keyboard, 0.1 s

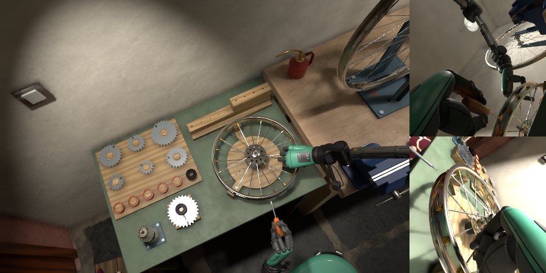R 175 1093 356, -26 92 31, -96 -22 -14, 0, tips 21 44 80, 18 48 125, 6 44 75, -10 40 66, -23 39 60. L 130 1126 135, -19 -23 95, -64 76 6, 11, tips 14 -32 124, 23 -59 125, 6 -57 125, -10 -43 56, -22 -42 50. Base. Camera 1181, -10 91 39, 99 11 0

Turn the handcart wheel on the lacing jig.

R> d1 w5 L> a1 x11
